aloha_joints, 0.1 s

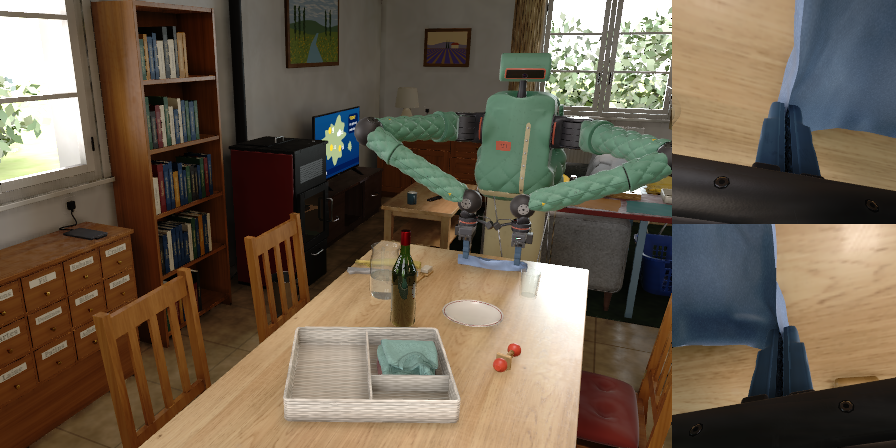R joints 95 34 -119 115 82 -65 -10, 651 -74 72, 0 0 -100, 100 5 0, 2. L joints 91 40 -114 117 79 -69 -8, 643 111 72, 0 0 -100, -100 -5 0, 2. Torso joints 696. Base. Camera 2655 321 811, -87 -40 -30, -42 91 0
[1.595, 0.690, -1.988, 2.045, 1.385, -1.202, -0.135, 0.02, 1.665, 0.588, -2.069, 2.009, 1.431, -1.132, -0.183, 0.02, 0.696, 0.000, 0.000, 0.000]

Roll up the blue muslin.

[1.656, 0.707, -1.964, 2.088, 1.451, -1.243, -0.133, 0.04, 1.727, 0.608, -2.044, 2.053, 1.494, -1.170, -0.187, 0.03, 0.695, 0.000, 0.000, 0.000]
